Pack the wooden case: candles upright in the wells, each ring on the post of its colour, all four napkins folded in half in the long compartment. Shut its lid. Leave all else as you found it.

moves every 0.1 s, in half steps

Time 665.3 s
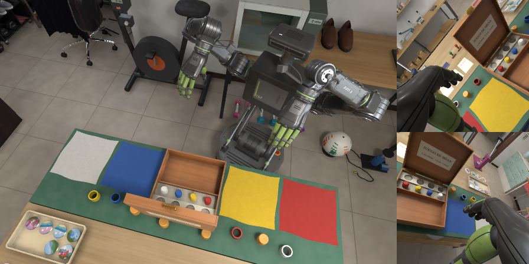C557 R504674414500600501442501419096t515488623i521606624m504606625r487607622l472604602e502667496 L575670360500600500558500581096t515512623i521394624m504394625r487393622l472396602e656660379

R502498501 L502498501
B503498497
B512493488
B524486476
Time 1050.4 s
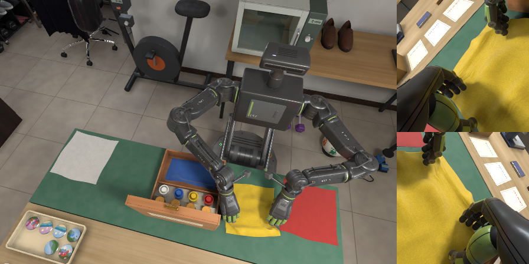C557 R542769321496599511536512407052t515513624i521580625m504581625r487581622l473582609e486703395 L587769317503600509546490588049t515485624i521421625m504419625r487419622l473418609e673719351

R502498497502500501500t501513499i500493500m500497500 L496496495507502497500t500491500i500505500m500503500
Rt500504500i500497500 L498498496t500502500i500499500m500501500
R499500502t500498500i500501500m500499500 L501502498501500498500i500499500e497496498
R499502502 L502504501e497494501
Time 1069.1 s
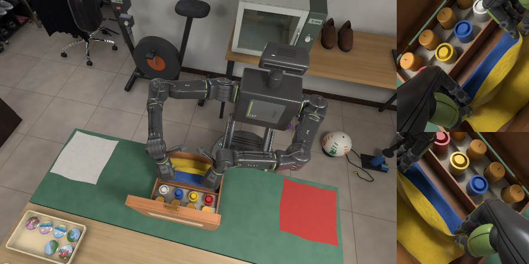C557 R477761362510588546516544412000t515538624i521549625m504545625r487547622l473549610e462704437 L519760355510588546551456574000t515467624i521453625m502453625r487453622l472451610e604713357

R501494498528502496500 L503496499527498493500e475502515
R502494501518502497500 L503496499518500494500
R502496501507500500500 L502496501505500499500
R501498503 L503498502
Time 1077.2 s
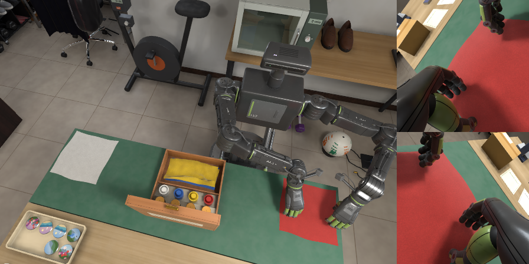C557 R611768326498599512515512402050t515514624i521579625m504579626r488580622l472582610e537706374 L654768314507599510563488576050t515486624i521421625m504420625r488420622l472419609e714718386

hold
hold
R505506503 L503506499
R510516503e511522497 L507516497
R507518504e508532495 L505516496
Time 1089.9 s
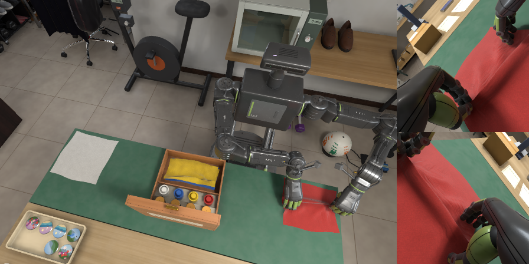C557 R614772335499600508511508401064t515508624i521586625m504588625r487586622l472588609e535722374 L657766321498600499557503582000t518462622i522450625m507454625r487453621l472451609e720719400

R503504518m500493500
R502504515m500493500
R502504513
R502504513
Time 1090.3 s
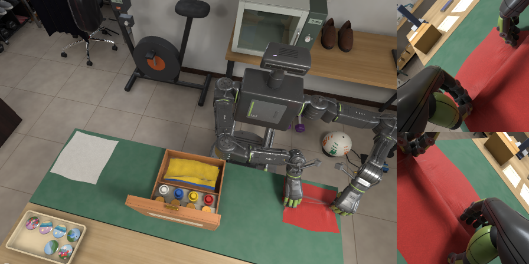C557 R614772337499600508512508401063t515508624i521586625m504585625r487586622l472588609e535722374 L657766321498600499557503582000t518462622i522450625m507454625r487453621l472451609e720719400

hold
hold
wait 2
R500504504t500506500i500494500m500498500r500495500l500495500
R500502500504500500500m500499500
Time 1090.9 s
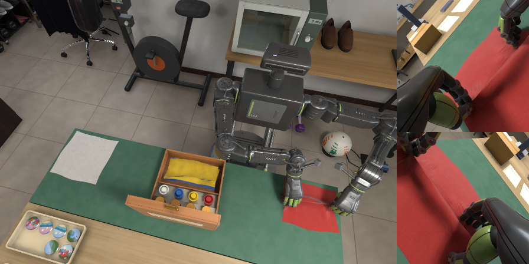C557 R615772338499600508512508401058t515511624i521584625m504584625r487583622l472585610e535722374 L657766321498600498557503582000t518462622i522450625m507454625r487453621l472451609e720719400

R499502497m500500501l500496500
R499502497504500500500t500504500i500495500m500501500r500495500l500496500
R499502497504500500500t500504500i500495500r500495500l500496500
R500502496504498500500t500504500i500495500r500495500l500496500
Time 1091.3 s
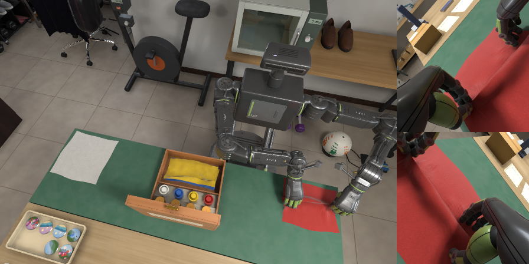C557 R615772336499599511512511401050t515516624i521580625m504583625r487577622l472579609e536722374 L657766321498600498557503582000t518462622i522450625m507454625r487453621l472451609e720719400

R500502496504498500500t500504500i500495500r500494499l500496500
R499502497504500500500t500504500i500495500r500494499l500496500
R499502497504500500500i500495500r500494500l500496500
R499502495504500500500t500503500r500495500l500496500
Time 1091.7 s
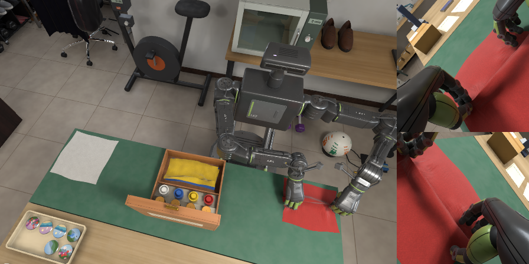C557 R615772335498599513512513402044t515520624i521575625m504582624r487570622l472574609e537722373 L657766321498600498557503582000t518462622i522450625m507454625r487453621l472451609e720719400

R499504495t500503500i500495500r500495500l500496500
R500504496t500504500i500495500r500495500l500495500
R499504497500500500500i500496500r500495500l500495500
R499504497496500500500t500504500i501496500r500495500l500495500
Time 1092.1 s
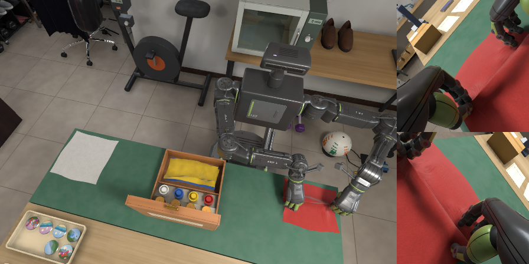C557 R615772334498599513511513401037t515524624i520570625m504581624r487564622l472569609e538722373 L657766321498600498557503582000t518462622i522450625m507454625r487453621l472451609e720719400

R499504497494498499500t500504500i501495500r500495500l500494500
R499504497491498499500t500504500r500495500l500494500
R499504497489500498500t500504500i500496500r500495500l500494500
R499504497488500497500t500504500i500496500r500495500l500494500
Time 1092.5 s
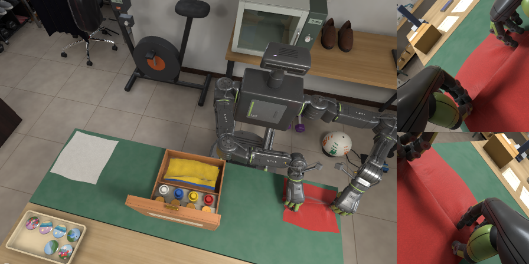C557 R615772333499600505512505401030t515528624i521564625m504582624r487558622l472561610e537722374 L657766321498600498557503582000t518462622i522450625m507454625r487453621l472451609e720719400

R498504496489500498500t500504500i500496500r500495500l500494500
R498502496491500499500t500504500i500496500r500495500l501494500
R499502495491500499500t500504500i500496501r500495500l501494500
R499504495t500503499i500496500r500495500l500494500
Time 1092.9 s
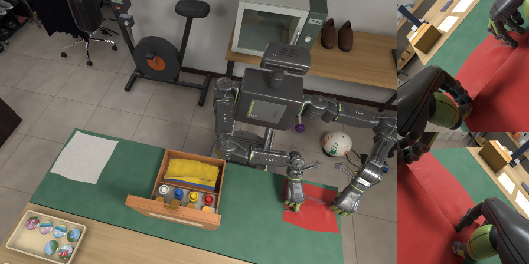C557 R616772332500600498512498401030t515527625i521559626m504585625r487551622l472554610e536723374 L657766321498600498557503582000t518462622i522450625m507454625r487453621l472451609e720719400

R496506495t500503499i500495500r500495500l500494500
R496506495497500501500i500494499
Ri500495500
Rt500504499i500495500
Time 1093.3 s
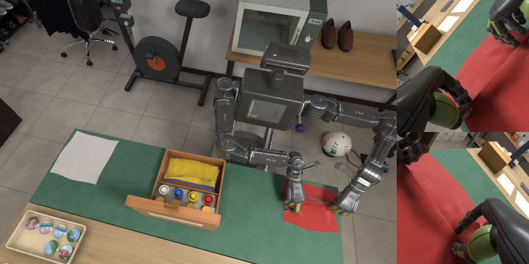C557 R616772331500600498512498401028t515526625i521553625m504585625r487547622l472549610e536723374 L657766321498600498557503582000t518462622i522450625m507454625r487453621l472451609e720719400

Ri500496500
Ri500495499
Rt501510498i500497499m500499500r500511500l499507500
Rt502523494i499492497m500495500r500515500l500516500
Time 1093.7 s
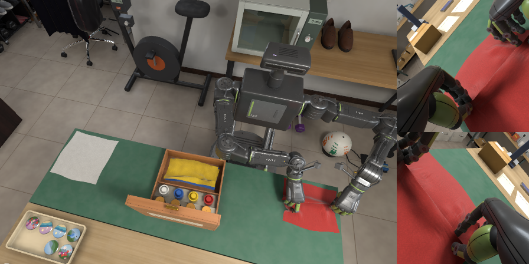C557 R616772331500600498512498401023t515528624i521548625m504584625r487552622l472552610e536723374 L657766321498600498557503582000t518462622i522450625m507454625r487453621l472451609e720719400

Rt504534487i498487493m500491499
Rt504532486i498486493m500491499r500506500l501508499
R498502499t504529487i497484492m500493499r501500500l500501499
Rm500496499r500498500l500498500
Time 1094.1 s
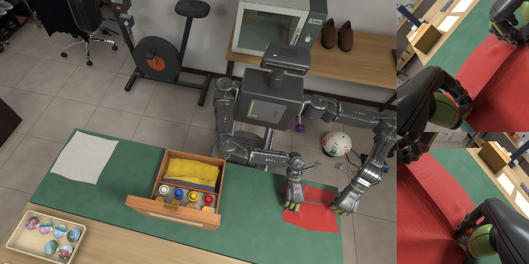C557 R616773331500600497512497401000t511547619i522548625m504574624r488561622l472563609e536723374 L657766321498600498557503582000t518462622i522450625m507454625r487453621l472451609e720719400

Rt507521490i496482491m500496499r500497500l500497500
Rt508515493i497482491r500497500
Rm500497500r500497500l500498500
Rt507511495l500498500
Rt507512495r500498500
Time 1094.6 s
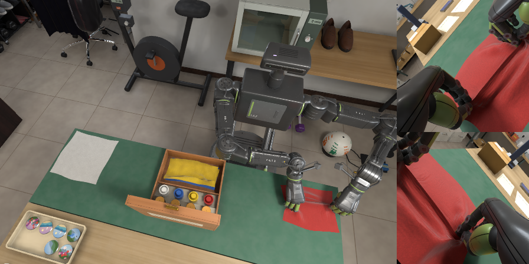C557 R616773330500600497512497401000t511554616i521545624m504571624r487558622l472559609e536723374 L656766321498600499557503582000t518462622i522450625m507454625r487453621l472451609e720719400

Rm500497500r500498500l500498500
Rt507512494
Rt507513493r500498499
Rm500496499l500499500
R496500502
R496498502r500499500
hold
R495496504
hold
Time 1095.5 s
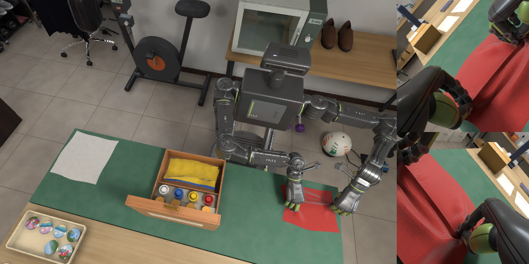C557 R616772330500600497512497401000t511555617i521545624m504571624r487555621l472557609e536723374 L656767321498600499557503582000t518462622i522450625m507454625r487453621l472451609e720719400

R496496502
hold
hold
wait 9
R497498505t507511494i498486493m500497499r500501500
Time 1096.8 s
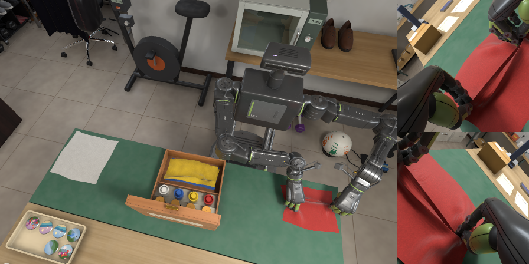C557 R616772331500600497512497401000t511555617i521545624m504570624r488555621l472557609e536723374 L656767321498600499557503582000t518462622i522450625m507454625r487453621l472451609e720719400

R496498507502502501500t506497501i500501500m501500500r500507501l499507501
R496498507t503475507i502519503m500504501r500515501l499515501
R496498507503502499500t502468507i501531502m500507501r500517500l500519500
R498498508t504460507i500530501e503492499
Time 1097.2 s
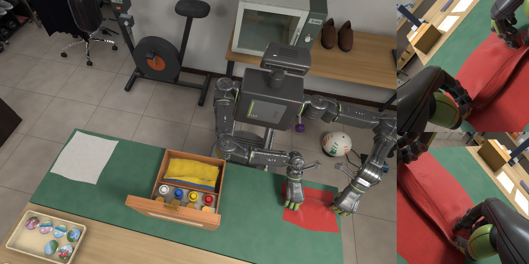C557 R615772332500600499511499401025t513532623i522567626m504575625r487571622l471574610e536723374 L657766321498600498557503582000t518462622i522450625m507454625r487453621l472451609e720719400

R499498506t503476502i499517499r500510499l501509499
R499498506
R499498506 L499496502
R501498505r500501500 L499492502
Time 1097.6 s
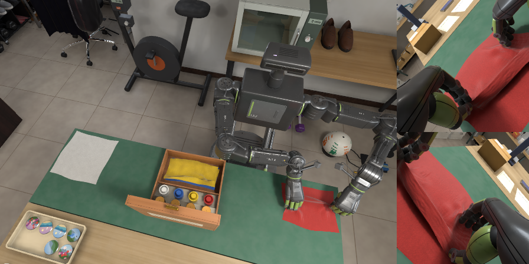C557 R615772333500600499511499401048t516515624i521578625m504577625r487578621l472579609e536722374 L657766321498600499557502582000t518462622i522450625m507454625r487453621l472451609e720719400

R501498505t500498500 L499490502
Rt499499500 L499488502
R500498504 L499486502
R500498504500502500500t499500500 L497484501
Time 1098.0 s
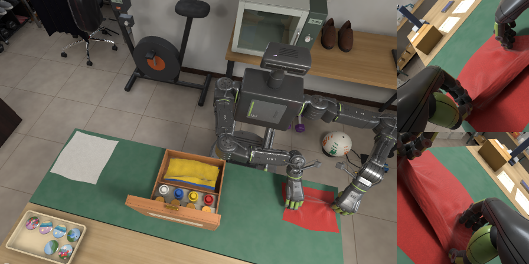C557 R616772333500600499511499401048t515515624i521578625m504577625r487578621l472579609e536722374 L657764321498600498557502582000t518462622i522450625m507454625r487453621l472451609e720719400

R500496504 L496484502
L498484503
R498496503t500501500 L499484502
R498494503 L499484502
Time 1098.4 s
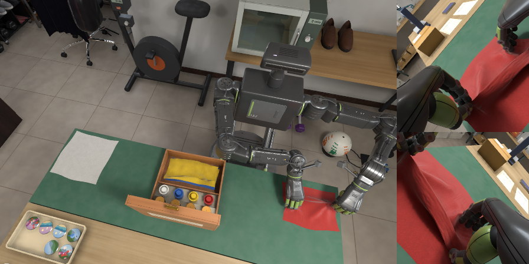C557 R616772334500600499510499400048t515515624i521578625m504577625r487578621l472579609e536722374 L657761321498600498557503582000t518462622i522450625m507454625r487453621l472451609e720719400

R499490502 L499484502
R499488502502500501500t500501500 L499484502
R499486502 L499486502
R499484502 L499488502
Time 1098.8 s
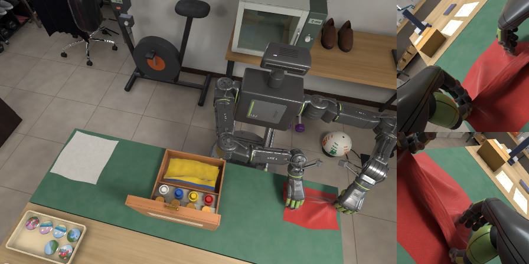C557 R616770334500600500510500400047t515516624i521578625m504577625r487578621l472579609e537721373 L657759321498600498557503582000t518462622i522450625m507454625r487453621l472451609e720718399

R499480502 L499490502
R499478502 L499492502
R499478502 L499494502
R497486501
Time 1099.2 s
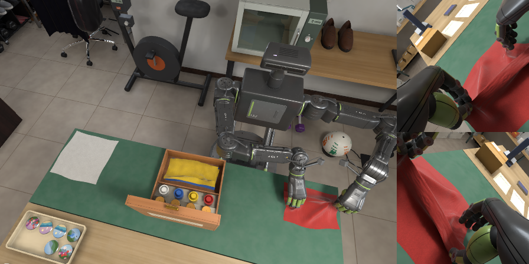C557 R616766334500600500510500401047t515516624i521578625m504577625r487578621l472579609e537719373 L657758321498600499557503582000t518462622i522450625m507454625r487453621l472451609e720718399

hold
hold
hold
R497500505503498499500t500492500i500508500m500508500r500508500l501506500
R495502509507496500500
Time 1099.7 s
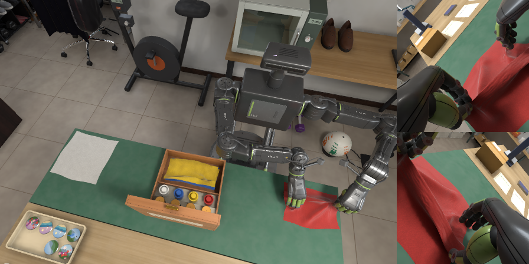C557 R615766334500600502511502401054t515512624i521582625m504581625r487582622l472583609e536719373 L657758321498600498557503582000t518462622i522450625m507454625r487453621l472451609e720718399

R493502508507496500500 L496496502
R493504508506496501500t500498500l500502500
R496504507
R497506505503498499500l500502500
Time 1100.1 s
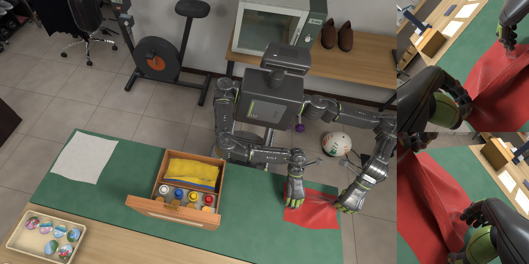C557 R614767335499600506513506401062t515508624i521585625m504585625r487586621l473587609e535719373 L657757321498600498557503582000t518462622i522450625m507454625r487453621l472451609e720718399

R498506503
R498508503l500501500 L499498502
R498510503
R499510502
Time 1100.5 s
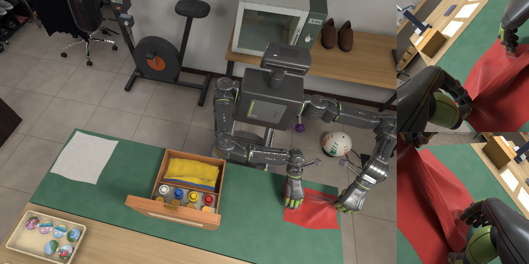C557 R614770336499600506514506401062t515508624i521586625m504585625r487586621l473588609e535721374 L657757321498600498557503582000t518462622i522450625m507454625r487453621l472451609e720718399

R501512503
R501512503
R499506502
hold
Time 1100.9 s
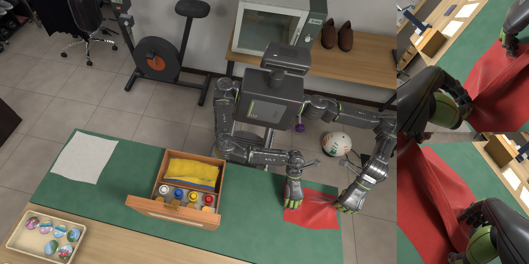C557 R615772336500600506514506401062t515508624i521586625m504585625r487586621l473588609e535722374 L657758321498600499557503582000t518462622i522450625m507454625r487453621l472451609e720718399

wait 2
R498498499t500505500i500495500m500495500r500495500l500495500
R499498497
R499498497502500501500t500505500i500495500m500495500r500495500l500495500
R501498498t500504500i500495500m500495500r500495500l500495500
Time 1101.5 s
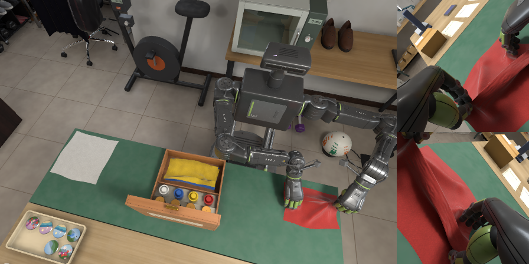C557 R614772335499600507514507401053t515513624i521581625m504580625r487581621l473583609e535722374 L657758321498600499557503582000t518462622i522450625m507454625r487453621l472451609e720718399

R501496498t500504500i500495500m500495500r500495500l500495500
R501496498502500501500t500504500i500495500m500495500r500495500l500495500
R499498497t500504500i500495500m500496500r500495500l500495500
R499498497t500504500i500495500m500496500r500495500l500495500
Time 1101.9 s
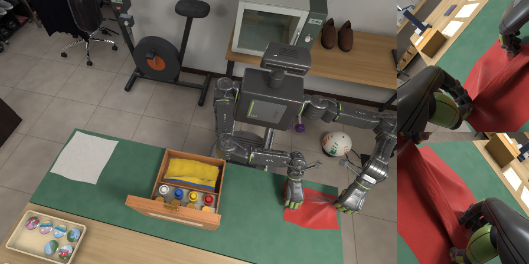C557 R615772334498600508513508401042t515517624i521575625m504574625r487575621l473576609e536722374 L657758321498600498557503582000t518462622i522450625m507454625r487453621l472451609e720718399

R501498498501500498500t500504500i500495500m500496500r500495500l500495500
R501498498t500504500i500495500m500496500r500495500l500495500
R499498497t500504500i500495500m500496500r500495500l500495500
R499498497t500505500i500495500m500496500r500495500l500495500
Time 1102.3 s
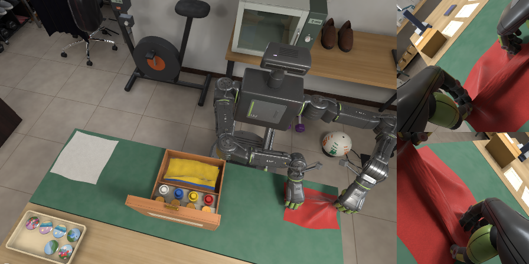C557 R615772333499600509514509401032t515522624i521568625m504569625r487568621l472570609e537722374 L657758321498600498557503582000t518462622i522450625m507454625r487453621l472451609e720718399

R501498498t500505500i500495500m500496500r500495500l500495500
R501498498t500505500i500495500m500496500r500495500l500495500
R501498498497500501500t500505500i500495500m500496500r500495500l500495500
R501498498496500500500t500505500i500495500m500496500r500495500l500495500
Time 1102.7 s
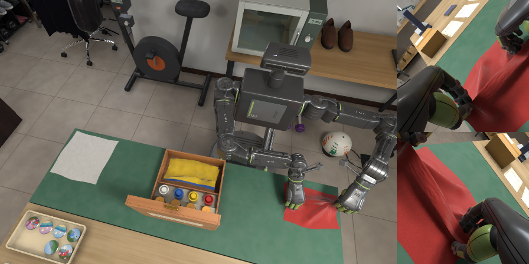C557 R616772332499600508513508401022t515527625i521563625m504565625r487563621l472564609e537722374 L657758321498600498557503582000t518462622i522450625m507454625r487453621l472451609e720718399

R500498500494500499500t500505500i500495500m500496500r500495500l500495500
R498498499494500499500t500505500i500495500m500496500r500495500l500495500
R498498499491500499500t499505500i500494500m500496500r500495500l500495500
R498498499491500499500t499506500i500494500m500495500r500495500l500495500
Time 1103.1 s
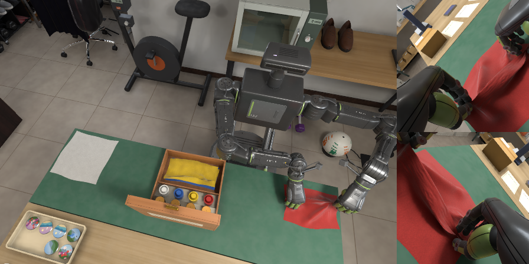C557 R616772332500600503514503401009t516533625i521556626m504559625r487556622l472557609e537723374 L657758321498600498557503582000t518462622i522450625m507454625r487453621l472451609e720718399

R501498498491500499500t499506500i500494500r500495500l500494500e497494501
R501498498492500498500t500506500i500494499m500495500r500495500l501494500
Rt500507499i500493498m500495500r500495500l501495500
R498500499497500501500t500508499m500495500r500496500
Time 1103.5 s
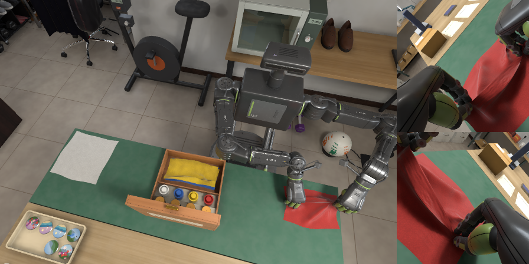C557 R616772331501600498513498401001t515537625i522551626m504555626r487550622l472550610e536722374 L657757321498600498557503582000t518462622i522450625m507454625r487453621l472451609e720718399

Rt500504499m500494500r500497500
R499500502500500500500i499498499m500493499
Rt501506498i499497499m500497498
Rt502520494i498491497m501495497
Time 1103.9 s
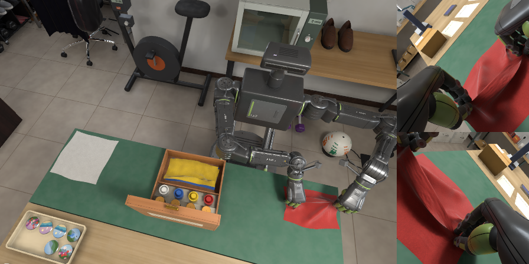C557 R616771331500600497514497401000t514537626i522551626m504551627r487547622l473549609e536722374 L657758321498600498557503582000t518462622i522450625m507454625r487453621l472451609e720718399

Rt504531487i498484493m501493495
Rt505539481i497479490m501489494
hold
hold
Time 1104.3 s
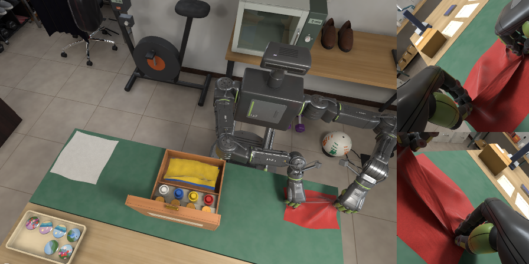C557 R616772331500600497514497401000t512539625i521552626m504552626r487547622l473549609e536722374 L657757321498600498557503582000t518462622i522450625m507454625r487453621l472451609e720718399

hold
hold
hold
hold
R498504503496500500500t506531485i497483493m501493496r500503500l499502500
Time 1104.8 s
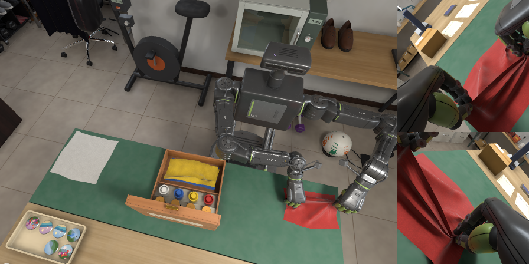C557 R616772331500600497513497401000t512540625i522551626m504552626r487547622l473549609e536722374 L657758321498600498557503582000t518462622i522450625m507454625r487453621l472451609e720718399

R499508506491500499500t504511494i499500498m500505498r499511501l498508501
R499508506491500499500t503486499i500517500m500517500r499522502l498521501
R500506504492500498500t503476500i499525500m500521500r500522500l500526500
R500500504492500498500t502472501i498521499m501517500l501519499
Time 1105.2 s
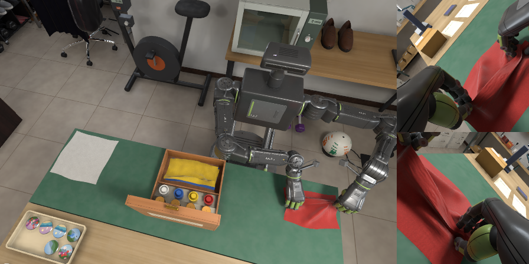C557 R616772331502600490513490401023t515531623i522569626m504570625r487569623l471572610e535723374 L657758321498600498557503582000t518462622i522450625m507454625r487453621l472451609e720718399

R502500508494498499500t501475501i499513499m500510500r501508498l502510499
R502500513493498500500t501479501i499504500m500504500r501506499l501504499
R503502514493500500500t501482500e502514501
R502502513494500499500t501484501e502520501
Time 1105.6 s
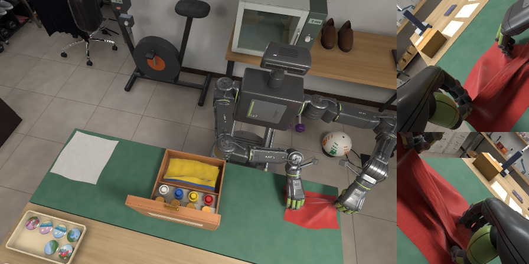C557 R617772332502599485513485402044t515518623i521577626m504576625r488576621l472578609e535723374 L657757321498600498557503582000t518462622i522450625m507454625r487453621l472451609e720718399

R502502515494500499500t501486501e503526502
R502502515494500499500t501498502i500498500m500499500r500495500l500495500e502514501
R502504515496500500500t501508500i500495499m500497499e504506500
R503504514t502517498i500491498m500495499
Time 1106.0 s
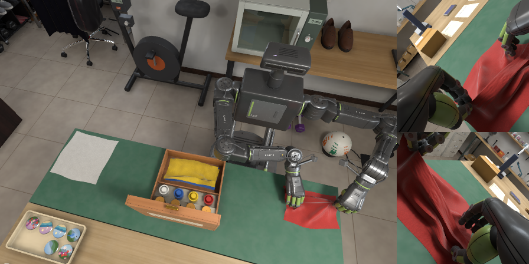C557 R617771334502598482513482403038t514521623i521573625m504575625r488572621l472574609e535726374 L657757321498600498557503582000t518462622i522450625m507454625r487453621l472451609e720718399

R504502512t501497501i500502500m500501500r500504500l500504500
R504500509t501492502
R501498510
R501500514t501489501
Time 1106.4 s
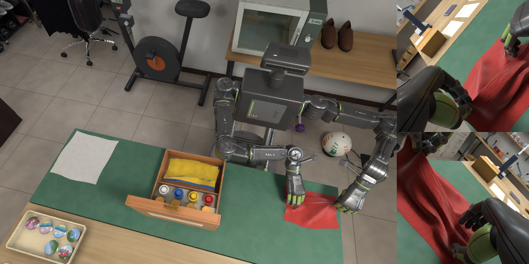C557 R618771336502598482513481403037t515524624i521576625m504576625r488577621l472578609e535726374 L657758321498600499557503582000t518462622i522450625m507454625r487453621l472451609e720718399

R501502517t501488501
R501502517t501488501
R501502517t501488501
R501502517t501488500
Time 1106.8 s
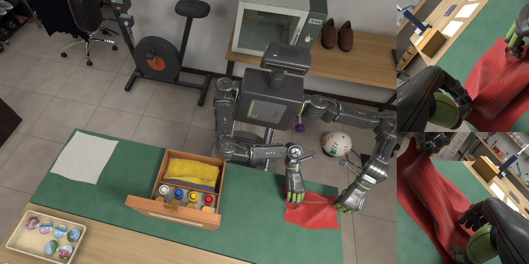C557 R618771338502598481513481403041t515520624i521576625m504576625r488577621l472578609e536726374 L657758321498600498557503582000t518462622i522450625m507454625r487453621l472451609e720718399

R502502515t501488500
R500504512t501488500
R500502507
R500498504504500500500t501490501
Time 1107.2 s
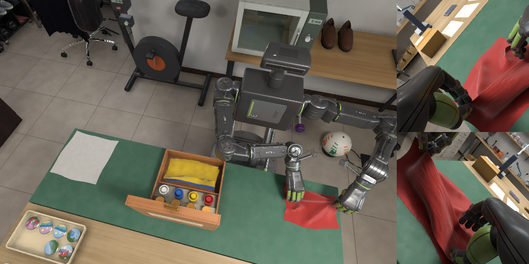C557 R619771339502598482513482403045t515516624i521576625m504576625r488577621l472578609e536727374 L657758321498600498557503582000t518462622i522450625m507454625r487453621l472451609e720718399

R500494504507500500500
R499486502511500502500e505484499
R498480499512500503500t499497500e508474498
R501480498511500502500t499506500e505478499
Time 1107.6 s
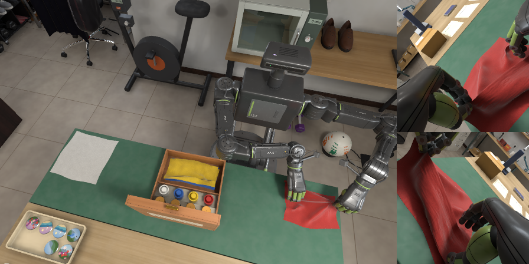C557 R619769340501600490513490401053t516508625i521576625m504576625r488577621l472578609e537724374 L657757321498600498557503582000t518462622i522450625m507454625r487453621l472451609e720718399

R500484500509500501500t499508500e503486499
Rt500508500
hold
R497498501500500500500
hold
